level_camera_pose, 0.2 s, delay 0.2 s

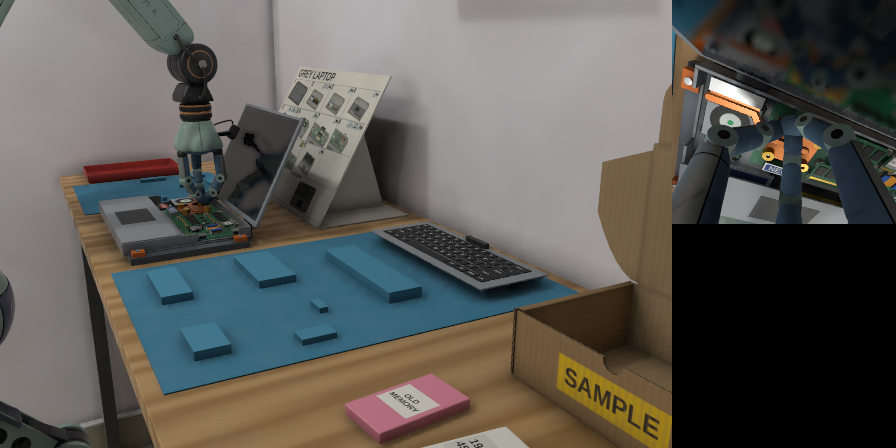R -265 307 1248, 0 100 0, 34 0 -94, 1, tips 0 -8 143, 9 -1 144, 2 10 144. Base. Camera 345, 0 28 96, 100 2 0
R434577562500600500534500406001t500500500i500500500m500500500 B500500500

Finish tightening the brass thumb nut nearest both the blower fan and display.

R434575562500600499536499407000t500497502i499503500m494496500
